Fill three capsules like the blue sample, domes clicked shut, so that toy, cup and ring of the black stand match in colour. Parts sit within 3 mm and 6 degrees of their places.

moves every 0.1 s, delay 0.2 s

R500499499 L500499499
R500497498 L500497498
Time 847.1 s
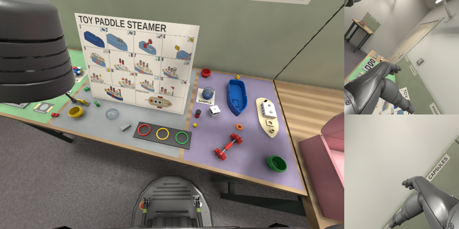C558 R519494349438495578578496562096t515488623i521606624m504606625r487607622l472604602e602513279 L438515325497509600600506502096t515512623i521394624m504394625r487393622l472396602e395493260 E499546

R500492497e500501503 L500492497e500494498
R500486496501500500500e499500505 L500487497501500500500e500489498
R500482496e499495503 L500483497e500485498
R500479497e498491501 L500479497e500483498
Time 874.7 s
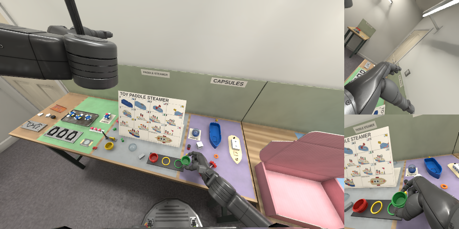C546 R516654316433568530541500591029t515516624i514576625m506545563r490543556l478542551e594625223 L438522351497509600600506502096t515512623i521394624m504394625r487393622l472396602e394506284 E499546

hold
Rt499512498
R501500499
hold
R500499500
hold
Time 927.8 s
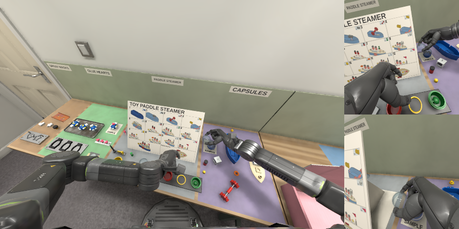C546 R549650344428567516521500598029t515516624i515574625m506545563r490542557l478542551e621598253 L505648309544590497494500400040t515491624i515416625m507456574r490459566l479461560e403606291 E499546

R497490447500495500500
R491495447500495501500
R485500448500495501500
R481505452499496500500
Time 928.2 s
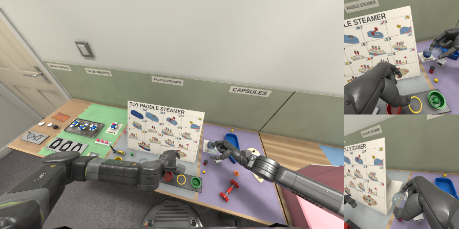C546 R550645324427567512515499599029t515516625i515574625m506545563r490542556l478542551e628587238 L505648309544590497494500400040t515491624i515416625m507456574r490459566l479461560e403606291 E499546

R478509458499496500500
R480509467500497500500e492509478
R484507475500498500500e493507483
R489505483
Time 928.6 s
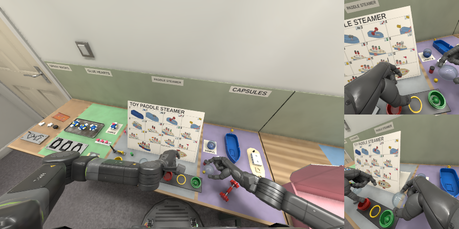C546 R541648302426567507509500600029t515516625i515574625m506545563r490542556l478542551e626588223 L505648309544590497494500400040t515491624i515416625m507456574r490459566l479461560e403606292 E499546

R493503490499499500500
hold
R499500500500499500500
hold
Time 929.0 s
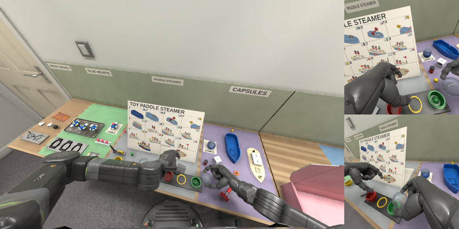C546 R537649295426567505507500600029t515516625i515574625m506545563r490542556l478542551e623590217 L505648309544590497494500400040t515491624i515416625m507456574r490459566l479461560e403606292 E499546

hold
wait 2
R499500501
R499501502
hold
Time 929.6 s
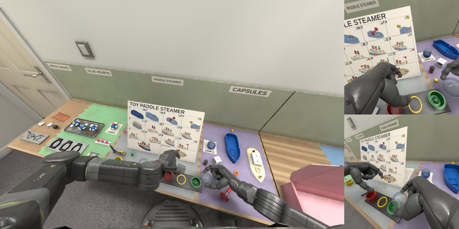C546 R537649295426567505506500600029t515516625i515574625m506545563r490542556l478542551e624590218 L505648309544590497494500400040t515491624i515416625m507456574r490459566l479461560e403606292 E499546

hold
hold
R492503500
R484508499
R479511498
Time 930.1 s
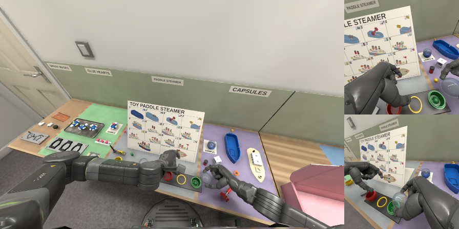C546 R537650295426567505506500600029t515516625i515574625m506545563r490542556l478542551e624591218 L505648309544590497494500400040t515491624i515416625m507456574r490459566l479461560e403606291 E499546

R480512498
R486513499
R493513500
R497510500
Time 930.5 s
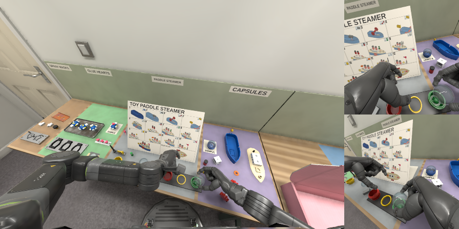C546 R529655294426567505506500600029t515516625i515574625m506545563r490542556l478542551e618600217 L505648309544590497494500400040t515491624i515416625m507456574r490459566l479461560e403606292 E499546

R499505500
R499502500
hold
hold
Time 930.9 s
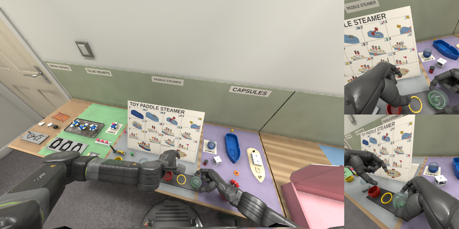C546 R528659294426567505506500600030t515515625i515574625m506545563r490542556l478542551e615603216 L505648309544590497494500400040t515491624i515416625m507456574r490459566l479461560e403606292 E499546

R500499501
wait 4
R499501501
hold
R499501501
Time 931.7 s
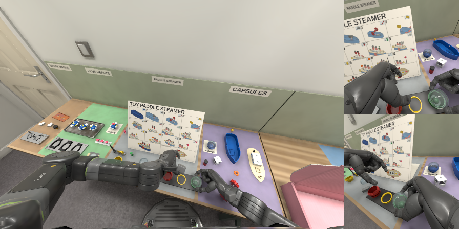C546 R528659294426567505506500600030t515515625i515575625m506545563r490542556l478542551e615603216 L505648309544590497494500400040t515491624i515416625m507456574r490459566l479461560e403606292 E499546

hold
hold
hold
Rt501506499i501494499
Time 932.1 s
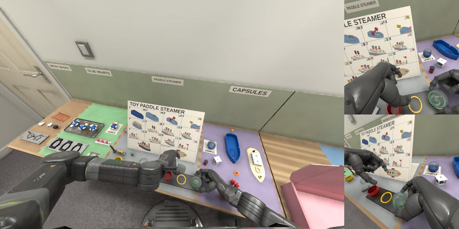C546 R528660294426567505506500600030t515515625i515575625m506545563r490542556l478542551e615603216 L505648309544590497494500400040t515491624i515416625m507456574r490459566l479461560e403606292 E499546

Rt499500500i500499500
Rt500499500i500501500
Rt500499500i500502500
Rt500498500i500502500
Rt500497500i500502500
Rt500494500i500508500m500499504r500500503l500499503
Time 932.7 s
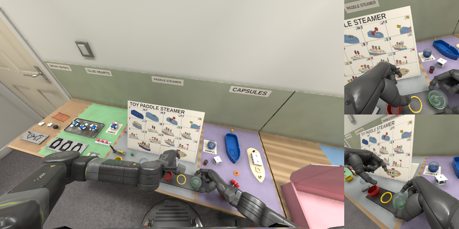C546 R528660294426567505506500600033t515513625i515577626m506545563r490542556l478542551e615603216 L505648309544590497494500400040t515491624i515416625m507456574r490459566l479461560e403606292 E499546

Rt500497500i500507500m500498507r500499504
Rm500498507r500497505l501498506
Rm500499507r500499505l500499503
Rm500500505r500500504l500500503
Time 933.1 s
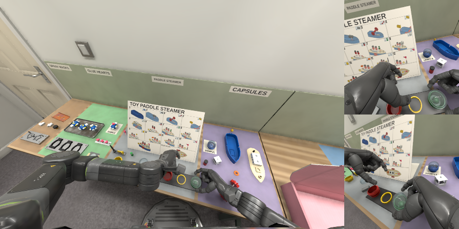C546 R528660294426567505506500600040t515508625i515584626m506544568r490541559l478541554e615603216 L505648309544590497494500400040t515491624i515416625m507456574r490459566l479461560e403606292 E499546

Rr500501503l500500502
R499495501r500500502
R499487500r500500502
R499482496l501500501
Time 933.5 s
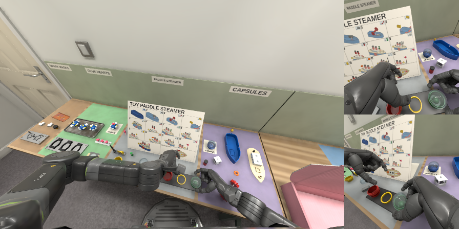C546 R528660294426567505506500600040t515509625i515584626m506543574r490541564l478540558e615603216 L505648309544590497494500400040t515491624i515416625m507456574r490459566l479461560e403606292 E499546

R499481488
R499486482
R498493480l500499501
R498500484
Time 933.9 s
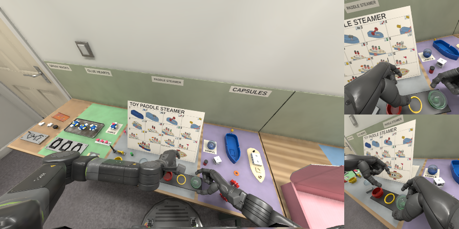C546 R528653290426567505506500600040t515509625i515584626m506543574r490540566l479540559e617600214 L505648309544590497494500400040t515491624i515416625m507456574r490459566l479461560e403606291 E499546

R498505491
R499509497499500500500
R501512499497500499500
R502512500496500498500
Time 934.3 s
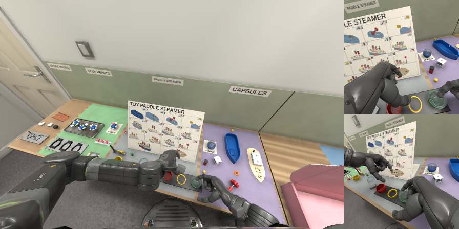C546 R527653284426567505506500600040t515509625i515584626m506543574r490540566l479539560e615597207 L505648309544590497494500400040t515491624i515416625m507456574r490459566l479461560e403606292 E499546

R502515499494501497500
R502517499494501497500i497500500
R502518498494500497500
R501518498493500496500i494500500
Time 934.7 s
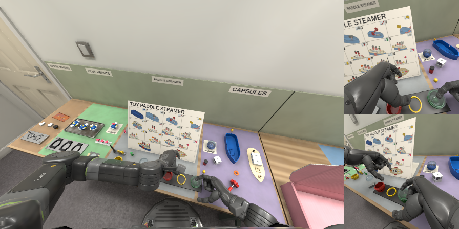C546 R528655285426567504507501600040t515509625i520584626m506543574r490540566l479539560e615598208 L505648309544590497494500400040t515491624i515416625m507456574r490459566l479461560e403606292 E499546

Ri492500500
R500517498i490500500
Ri489500500
Ri488500500
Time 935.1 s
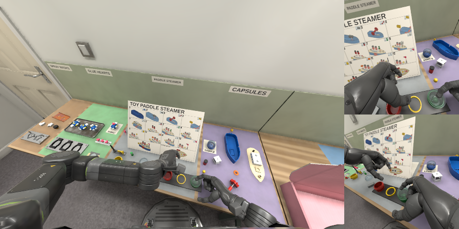C546 R528656285426568504507501600040t515509625i522584626m506543574r490540566l479539560e615598208 L505648310544590497494500400040t515491624i515416625m507456574r490459566l479461560e403606292 E499546

R500515498494500498500i488500500
R499510499496500498500i487500499
R499506499497500499500
R499503500497500499500i489500499
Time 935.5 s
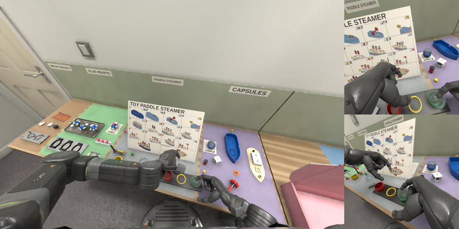C546 R528655285426567506507500600040t515509625i519584626m506543574r490540566l479539560e615598208 L505648310544590497494500400040t515491624i515416625m507456574r490459566l479461560e403606292 E499546

R500501500497500499500i490499499
R500501500498500500500
R500499500i494500499
R500496500
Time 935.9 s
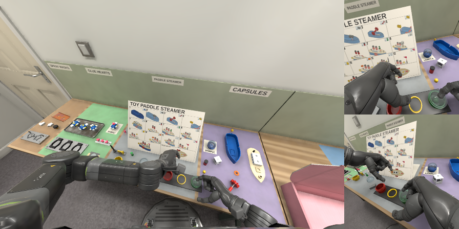C546 R527654285426567506507498600040t515509625i512584626m506543574r490540566l479539560e615598206 L505648309544590497494500400040t515491624i515416625m507456574r490459566l479461560e403606292 E499546

R500495505
R500495513i500500499
R500500520i502500500
R500510524
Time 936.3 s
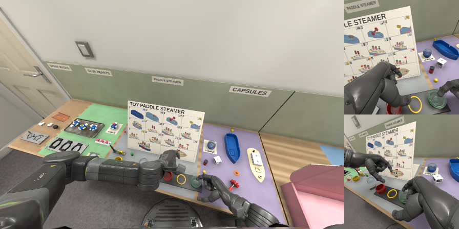C546 R527652286425566505507499600040t515509625i512585626m506543574r490540566l479539560e615598207 L505648309544590497494500400040t515491624i515416625m507456574r490459566l479461560e403606292 E499546

R500517520i502500500
R500519511
R499515503
R499510500
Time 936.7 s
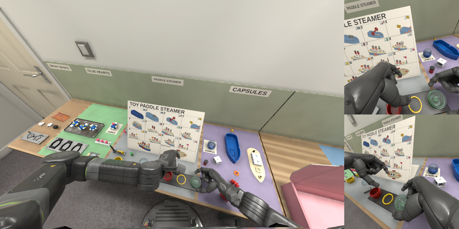C546 R528657294425566505507500600040t515509625i514584625m506543574r490540566l479539560e616602215 L505648309544590497494500400040t515491624i515416625m507456574r490459566l479461560e403606291 E499546

hold
R500501500
hold
hold
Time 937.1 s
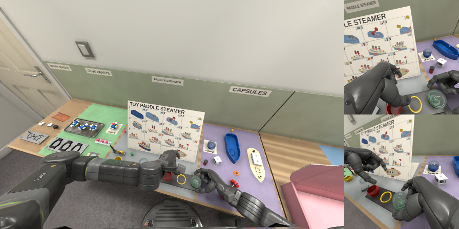C546 R528661294425566505507500600040t515509625i515584625m506543574r490540566l479539560e614604215 L505648309544590497494500400040t515491624i515416625m507456574r490459566l479461560e403606292 E499546

hold
Rt500503500i500495500
hold
Rt500504500i500495500
Rt500503500i500495500
Rt500503500i500495500
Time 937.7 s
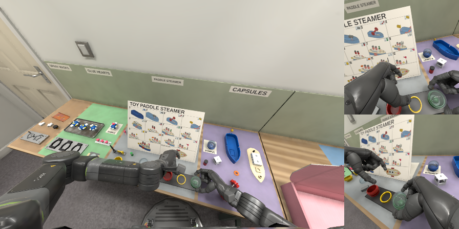C546 R528661294426567505507500600037t515510625i515581625m506543574r490540566l479539560e614604215 L505648309544590497494500400040t515491624i515416625m507456574r490459566l479461560e403606292 E499546

Rt500503500i500495500
Rt500504500i501500500
Rt500501500i500498500
Rt501505499i501493499m500500499r500500499l500500499
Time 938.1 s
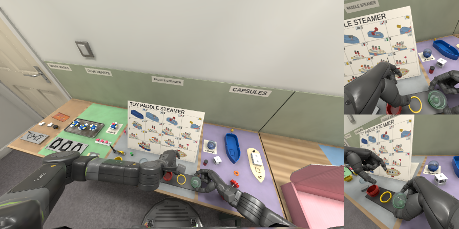C546 R528661294426567505507500600031t515513625i515576625m506543574r490540566l479539560e614604215 L505648309544590497494500400040t515491624i515416625m507456574r490459566l479461560e403606291 E499546

Rt501509499i501488499m500500497r500500497l501500497
R499498501i501490499
R499496501t501511499i501489499m500500497r500500497l501501497
R499495501i501490498m500500497r500500497l501501497
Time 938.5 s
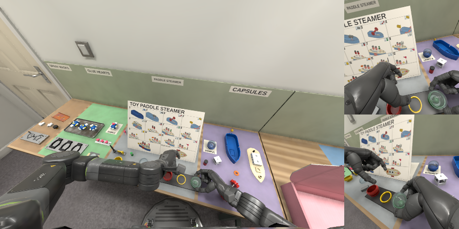C546 R528661294426567505507500600030t515514624i515575625m506543572r490540564l479539558e614604215 L505648309544590497494500400040t515491624i515416625m507456574r490459566l479461560e403606292 E499546

Rm500500497
Rm500500497r500500497l500500498
hold
Rm500500497r500501497l500500498
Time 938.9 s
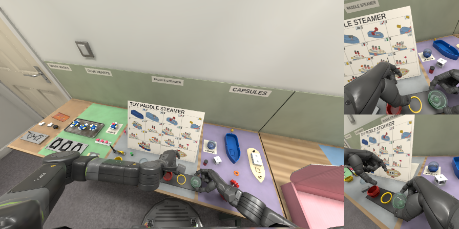C546 R528660294426567505507500600030t515514625i515574625m506543568r490540561l479540554e615604215 L505648309544590497494500400040t515491624i515416625m507456574r490459566l479461560e403606292 E499546

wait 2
R499501500m500501498r500501498l500501499
R499503500
R499503501
R499502501m500501499r499501499l500501499
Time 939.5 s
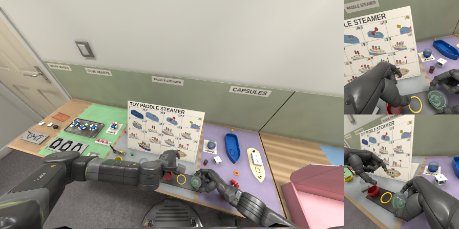C546 R528660294426567505507500600030t515514625i515574625m506544564r490541557l479540552e615604215 L505648309544590497494500400040t515491624i515416625m507456574r490459566l479461560e403606292 E499546

hold
hold
Rt501509499i501493499 L488500501500497499500t500501500i500499500
Rt500503500i500498500 L476501501500495498500
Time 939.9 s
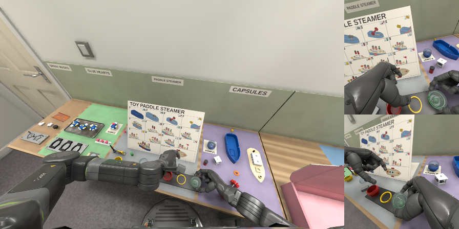C546 R528661294426567505507500600030t515514625i515574625m506545563r490542556l478542551e614604215 L505648309544590497494500400040t515491624i515416625m507456574r490459566l479461560e403606292 E499546

R499499500t500499500i500501500 L464502502501492498500e469492480
R499497500t500498500i500501500 L456502502501490497500e464488475
R501489500t500498500i500501500e507492504 L451503502501489497500e460485469
R504479502t500498500i500502500e511488504 L448503502501488497500e461482466
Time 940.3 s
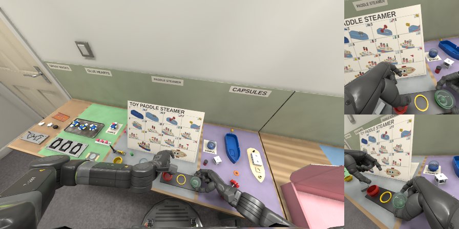C546 R527661294425566505507500600032t515514625i515576625m506545563r490542556l478542551e614604215 L496649309546589501501501400041t515492624i515415625m507456574r490459566l479461560e395605286 E499546

R508472511500505500500t500495500i500507500m500499503r500499502l500499502e506491499 L446502503501488497500e462477464
R509471520500510500500t500496500i500508500m500498507r501497503l501497503 L448503503501488497500e466475465
R510476528500515501500t500498500m500498507r500498506l501498505 L447503502501487496500e470472465
R510484533500517501500m500499507l500499503 L447503502501488496500e474470466
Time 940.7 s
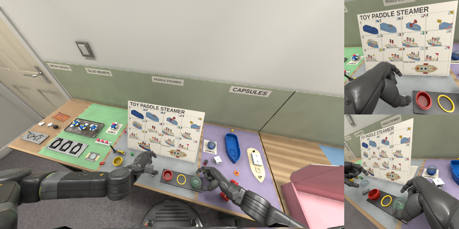C546 R529655295426567506508500600035t515511625i515577625m506545563r490542556l478542551e617601216 L477650311548587510517502401041t515492624i515415625m507456574r490459566l479461560e378596272 E499546

R510489535501518501500m500500505r500500503l500500502 L447503503501488497500e478469469
R510492535501518500500r500500502l500500502 L447503504501487497500
R509496532500516500500r500500502 L448503503501488497500
R508499527500514501500r500500502l501500502 L449503503501488497500
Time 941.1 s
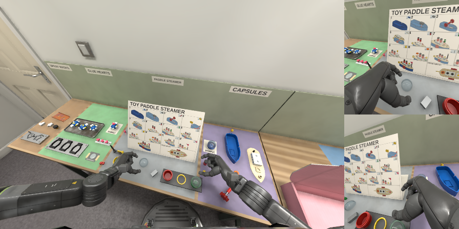C546 R535645310429566525533499594040t515508625i515584625m506543572r490540562l478539556e610609214 L451651312550584522537502407041t515492624i515415625m507456574r490459566l479461560e366583257 E499546

R506502521500511501500r500500502l501500502 L451502503501488497500
R504502515500508500500m500500501r500500502 L454502502501489497500
R503501508l500500502 L462502502501491498500
Rl500500501 L471501502501493498500
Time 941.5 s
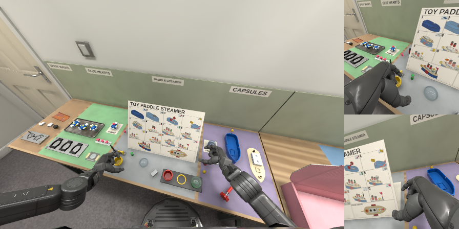C546 R538644321435565539551500586040t515509625i515584625m506543574r490540564l479539558e598620215 L431652314550581531552501414041t515492624i515415625m507456574r490459566l479461560e361571247 E499546

L482501502500495499500
L490500502500497500500
L496500501
hold
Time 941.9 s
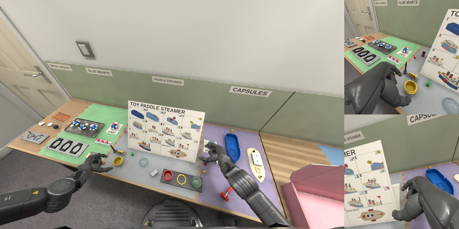C546 R539645324437565542555500583040t515509625i515584625m506543574r490540566l479539560e596622216 L415653314548579538562500422041t515492624i515415625m507456574r490459566l479461560e360564243 E499546

hold
hold
L501499501
hold
R502500502 L502499502
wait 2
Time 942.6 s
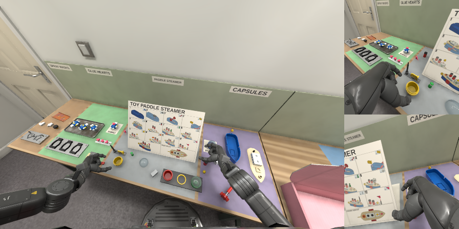C546 R539645324437565542555500583040t515509625i515584625m506543575r490540566l479539560e596622216 L413653315548579539563500423041t515492624i515415625m507456574r490459566l479461560e360564243 E499546

L501499501
hold
L502500501
L506506505
L510513509
L513518513
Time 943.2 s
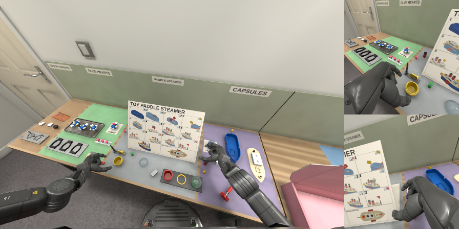C546 R539645324437565542555500583040t515509625i515584625m506543575r490540566l479539560e597621216 L414653315547579539563500423041t515492624i515415625m507456574r490459566l479461560e360564243 E499546

R501500501 L514520513
L512519510
L508516506e505515511
L505511504
